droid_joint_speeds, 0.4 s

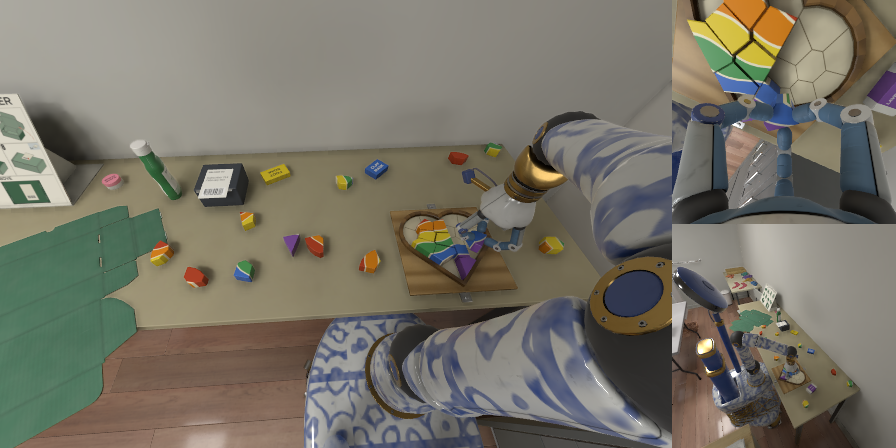R joints -10 -12 -44 121 -8 68 56, 292 -189 73, 1 2 -100, 6 -100 -2, 24, tips 0 -22 133, 16 10 133, -17 10 133. Torso joints 242. Base. Camera 13 146 535, 59 -4 -81, -6 -100 0

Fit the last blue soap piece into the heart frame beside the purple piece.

[0.02, 0.04, -0.05, 0.00, 0.01, -0.05, -0.06, 0.93, 0.000, 0.000, 0.000, 0.000, 0.000, 0.000, -0.003, -0.003, 0.000, 0.000, 0.000, 0.000, 0.000]
